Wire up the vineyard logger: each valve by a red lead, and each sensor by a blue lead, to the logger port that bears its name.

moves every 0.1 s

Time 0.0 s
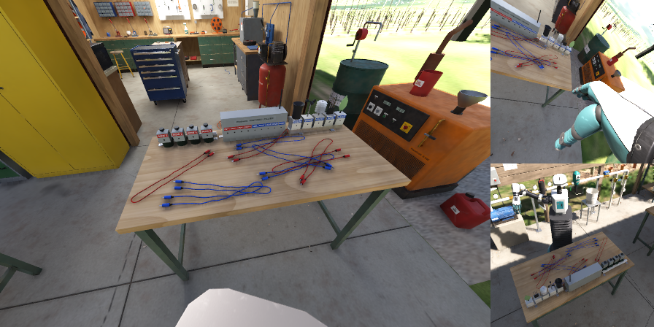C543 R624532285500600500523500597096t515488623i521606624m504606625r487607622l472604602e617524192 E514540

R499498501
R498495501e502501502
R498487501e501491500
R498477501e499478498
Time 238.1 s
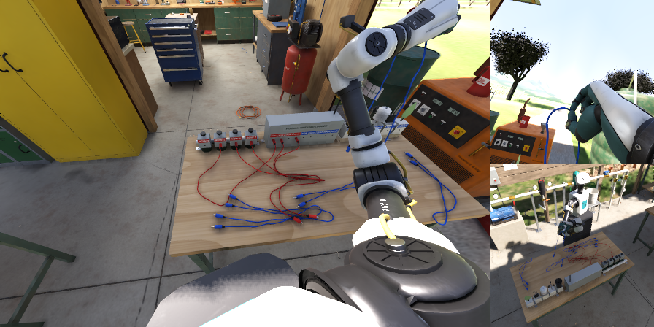C549 R611521381577537552548413492000t518539607i519552608m507546563r489543556l478541551e585587312 E478548

hold
hold
hold
hold
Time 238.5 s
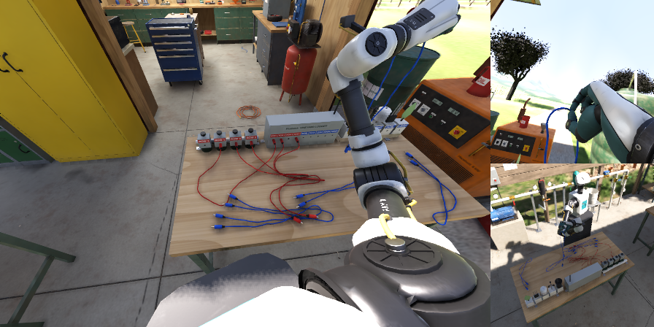C549 R611521381577537552548413492000t518539607i519552608m507546563r489543556l478541551e585587312 E478548

hold
hold
hold
hold
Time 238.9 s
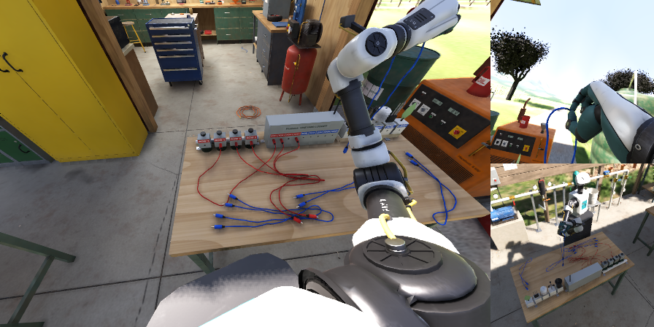C549 R611521381577537552548413492000t518539607i519552608m507546563r489543556l478541551e585587312 E478548

hold
hold
hold
hold
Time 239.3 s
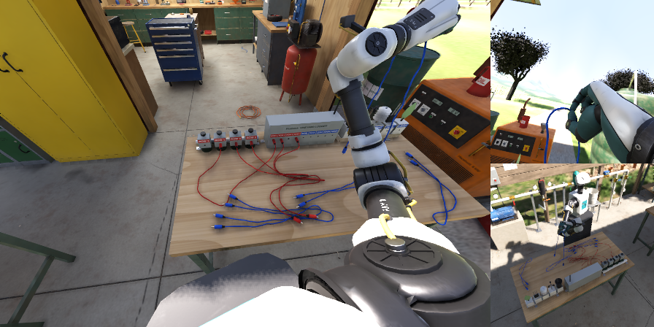C549 R611521381577537552548413492000t518539607i519552608m507546563r489543556l478541551e585587312 E478548

hold
hold
hold
hold
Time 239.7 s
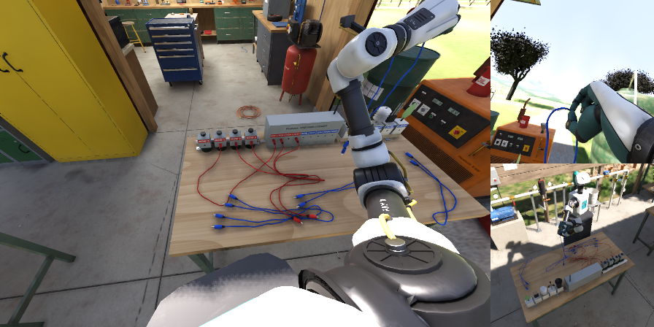C549 R611521381577537552548413492000t518539607i519552608m507546563r489543556l478541551e585587312 E478548

hold
hold
hold
hold
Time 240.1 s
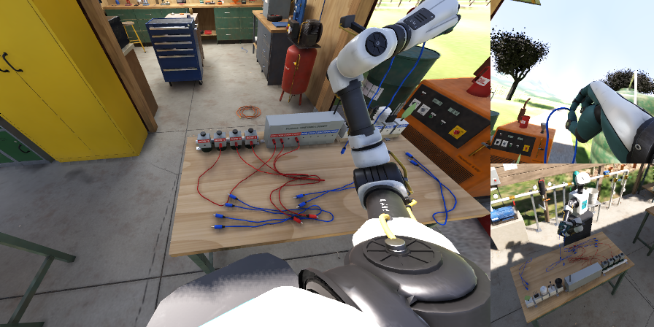C549 R611521381577537552548413492000t518539607i519552608m507546563r489543556l478541551e585587312 E478548

hold
hold
hold
hold
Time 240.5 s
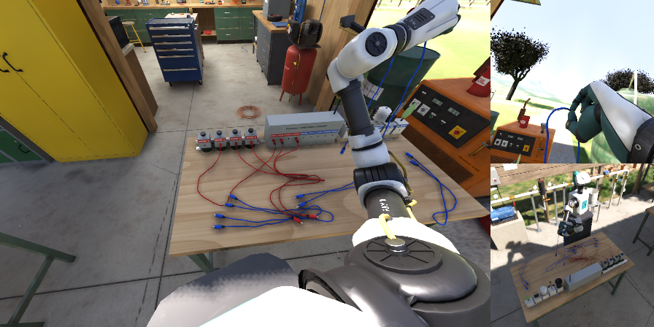C549 R611521381577537552548413492000t518539607i519552608m507546563r489543556l478541551e585587312 E478548

hold
hold
hold
hold
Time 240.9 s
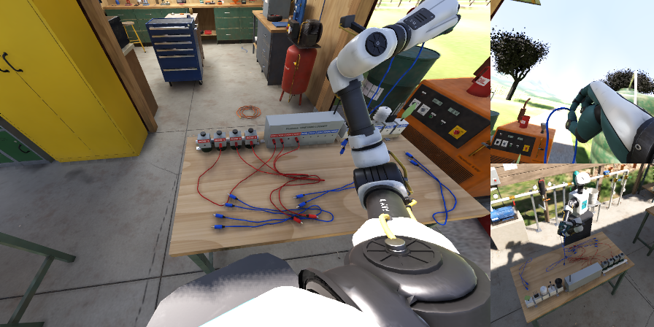C549 R611521381577537552548413492000t518539607i519552608m507546563r489543556l478541551e585587312 E478548

hold
hold
hold
hold
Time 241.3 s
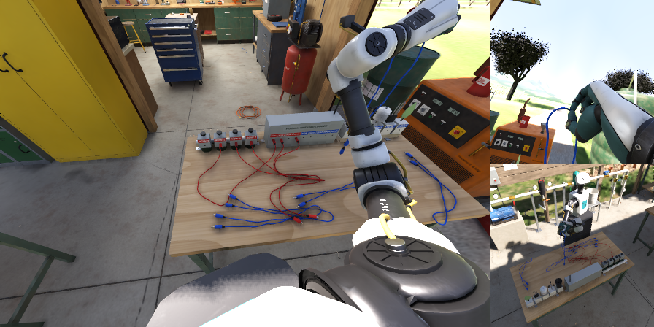C549 R611521381577537552548413492000t518539607i519552608m507546563r489543556l478541551e585587312 E478548

hold
hold
hold
hold
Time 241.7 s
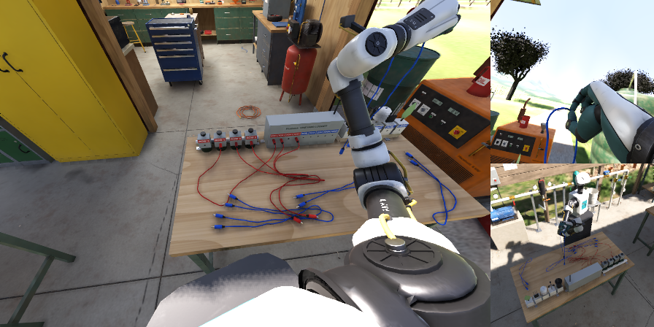C549 R611521381577537552548413492000t518539607i519552608m507546563r489543556l478541551e585587312 E478548

hold
hold
hold
hold
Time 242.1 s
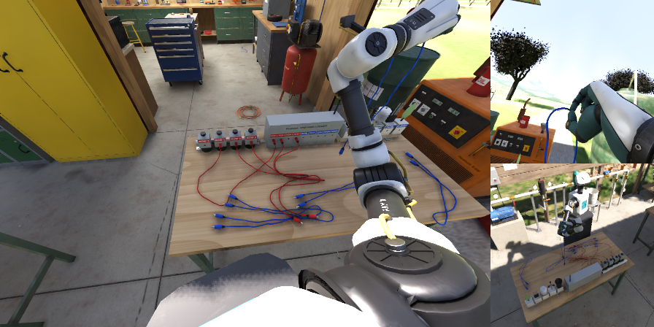C549 R611521381577537552548413492000t518539607i519552608m507546563r489543556l478541551e585587312 E478548

hold
hold
hold
hold
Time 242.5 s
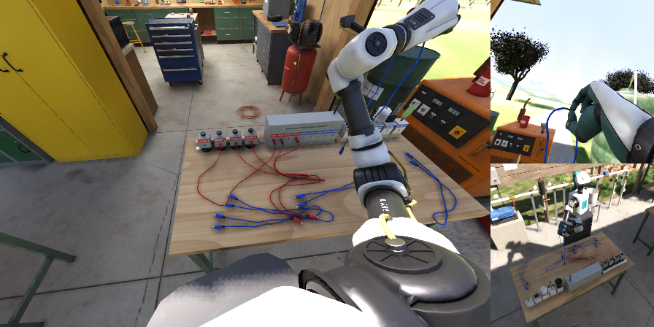C549 R611521381577537552548413492000t518539607i519552608m507546563r489543556l478541551e585587312 E478548

hold
hold
hold
hold
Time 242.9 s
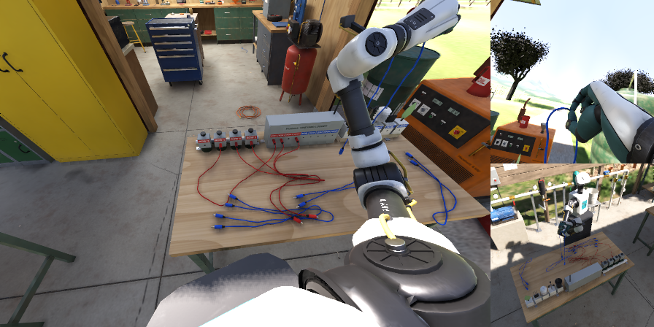C549 R611521381577537552548413492000t518539607i519552608m507546563r489543556l478541551e585587312 E478548

hold
hold
hold
hold
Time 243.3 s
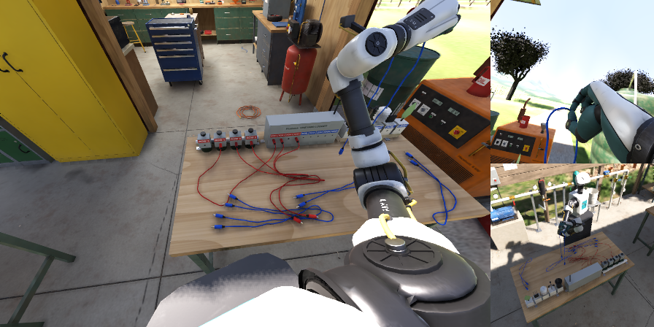C549 R611521381577537552548413492000t518539607i519552608m507546563r489543556l478541551e585587312 E478548

hold
hold
hold
hold
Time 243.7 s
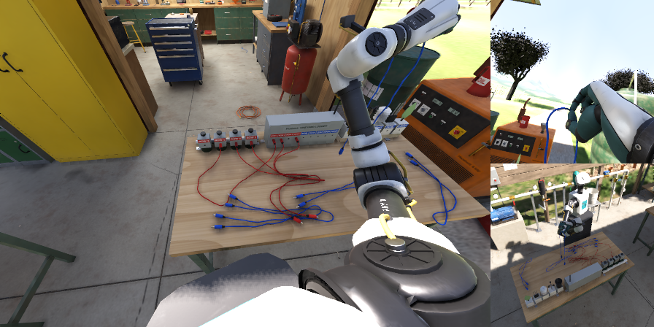C549 R611521381577537552548413492000t518539607i519552608m507546563r489543556l478541551e585587312 E478548

hold
hold
hold
hold
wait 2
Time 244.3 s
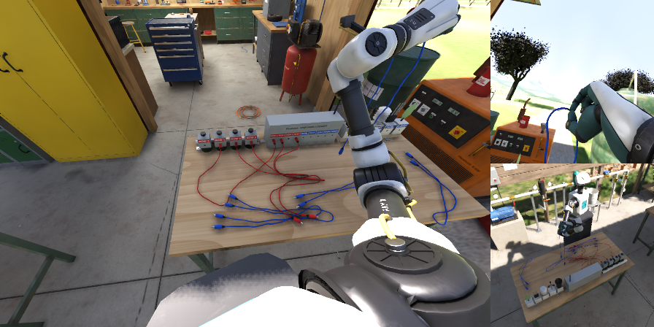C549 R611521381577537552548413492000t518539607i519552608m507546563r489543556l478541551e585587312 E478548

B500499498
B501492489
B503481473
R503500500 B505468456
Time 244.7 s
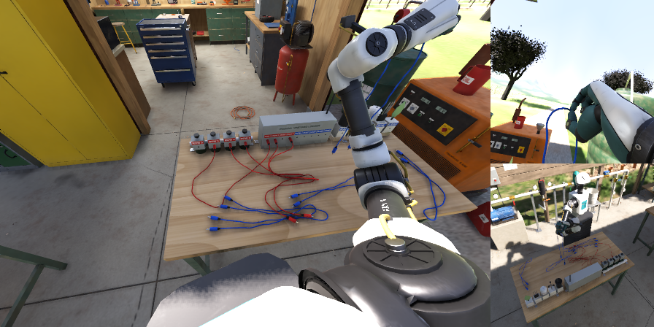C549 R612521382577537552548413491000t518539607i519552608m507545563r489543556l478541551e585587314 E478548

B506459444
B506455439
B505457442
R496495495500500500500 B504464450
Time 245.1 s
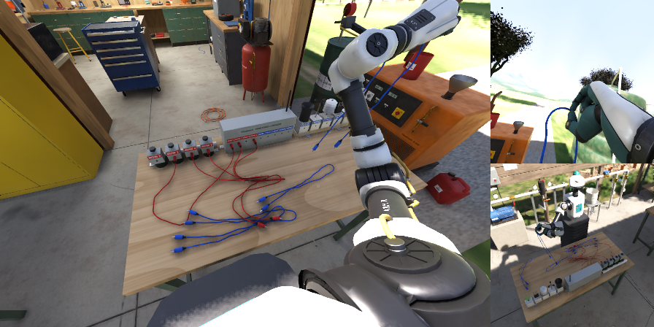C549 R612523382577538552548413492000t518539607i519552608m507546563r489543556l478541551e585586311 E478548

R492493493 B503475465
B502489483
hold
hold
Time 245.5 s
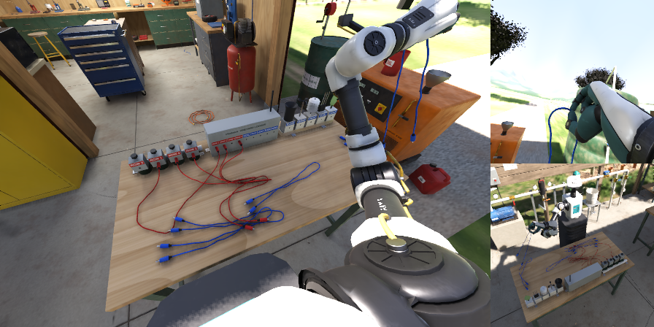C549 R610521381577537552548413492000t518539607i519552608m507545563r489543556l478541551e583587313 E478548

hold
hold
hold
hold
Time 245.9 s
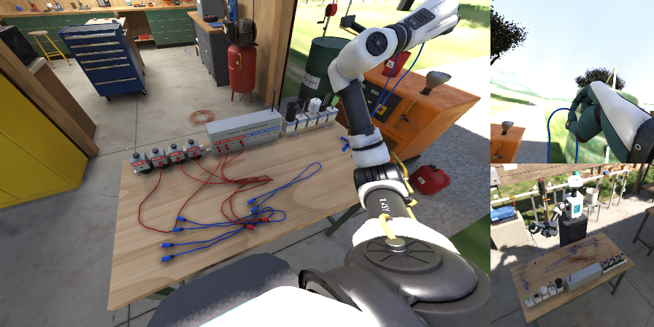C549 R612522381577538552548413492000t518539607i519552608m507545563r489543556l478541551e585586312 E478548

hold
hold
hold
hold
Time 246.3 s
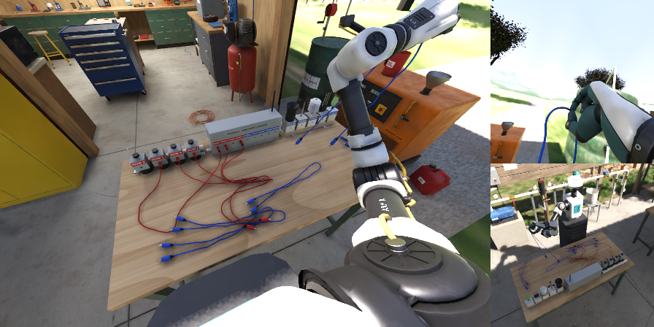C549 R611521381577538552548413492000t518539607i519552608m507545563r489543556l478541551e585587313 E478548

hold
hold
hold
hold
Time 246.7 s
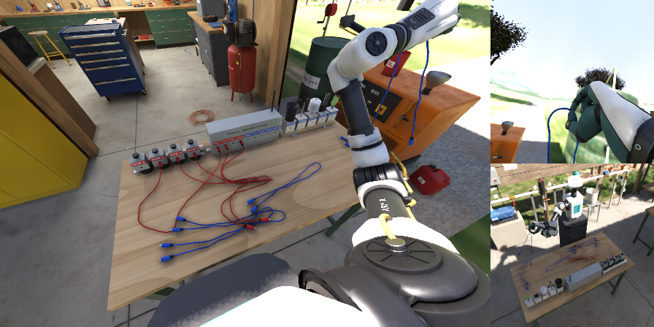C549 R611522381577538552548413492000t518539607i519552608m507545563r489543556l478541551e584587313 E478548

hold
hold
hold
hold
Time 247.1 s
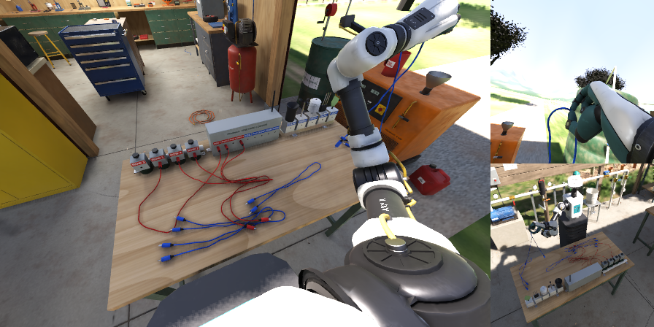C549 R611521381577538552548413492000t518539607i519552608m507545563r489543556l478541551e585587313 E478548

hold
hold
hold
hold
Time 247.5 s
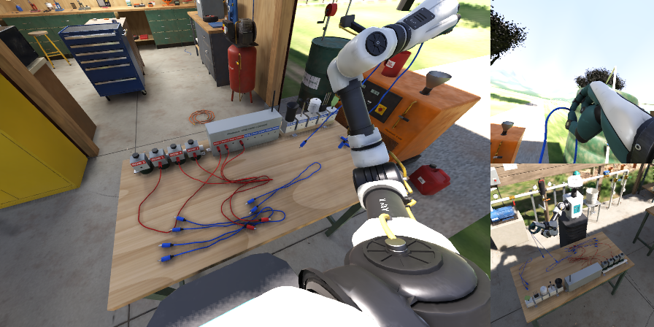C549 R611522381577538552548413492000t518539607i519552608m507545563r489543556l478541551e584587313 E478548

hold
hold
hold
R487498501503496503500
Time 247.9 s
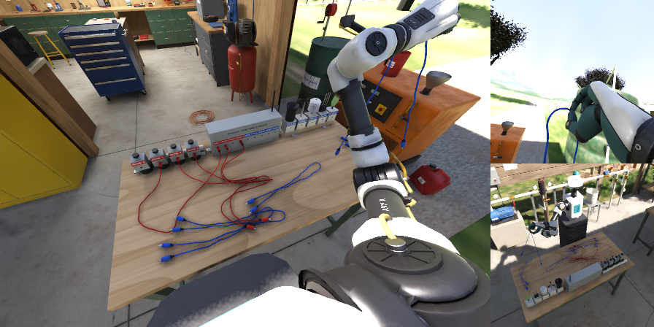C549 R611522381577538552548413492000t518539607i519552608m507545563r489543556l478541551e584587313 E478548

R475499503505492506500
R460500506508488510500
R453501508510486513500
R447502510511485516500
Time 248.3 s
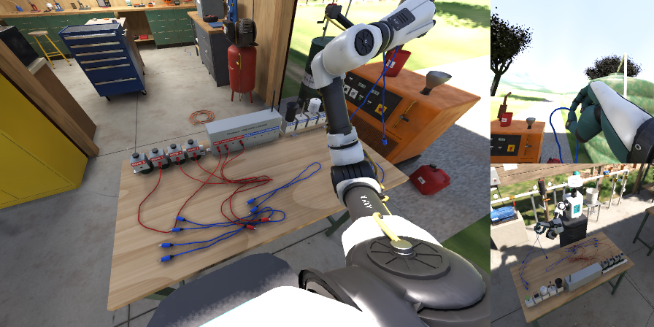C549 R596523385561541568562422492000t518539607i519552608m507545563r489543556l478541551e572590318 E478548

R447502510511485517500
R447502509511485518500
R447502509510485519500
R447502509509485519500
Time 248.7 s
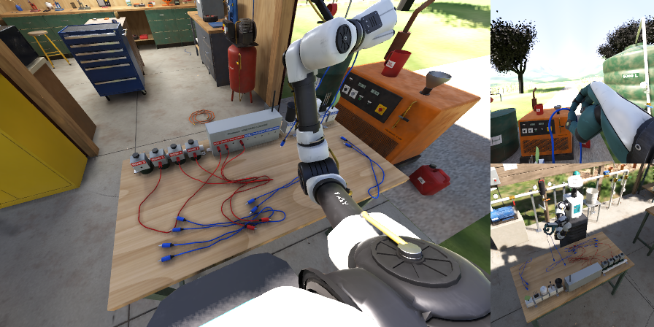C549 R575524389536543583580440496000t518539607i519552608m507545563r489543556l478541551e551593323 E478548

R446501510508485519500
R445502510507485519500
R445502510506485518500
R445502510505485517500
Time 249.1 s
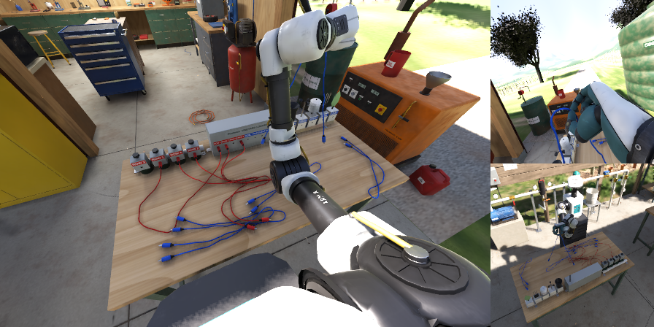C549 R553526394508541591592461509000t518539607i519552608m507545563r489543556l478541551e532592323 E478548

R444502510504485516500
R444502510503485515500
R446504510502485514500
R459512509499488511500
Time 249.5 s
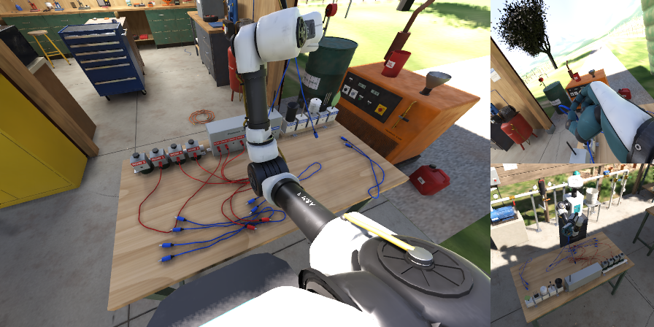C549 R531527398483537591594479526000t518539607i519552608m507545563r489543556l478541551e516590320 E478548

R476522507497492508500
R506532503496500503500
R529536499496507499500
R544537496495511495500
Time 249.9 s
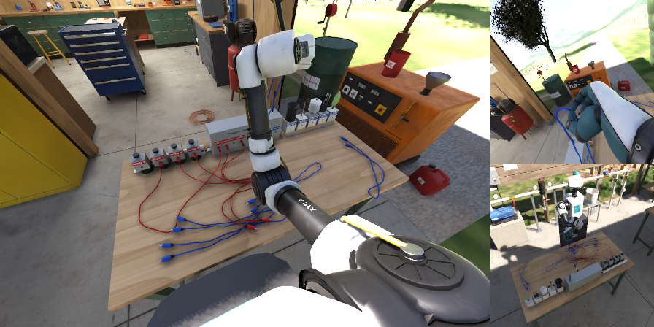C549 R535540400483541590595484525000t518539607i519552608m507545563r489543556l478541551e519596317 E478548

R546536495494513493500
R545536495494513491500
R544536495493513491500
R543536496492513490500
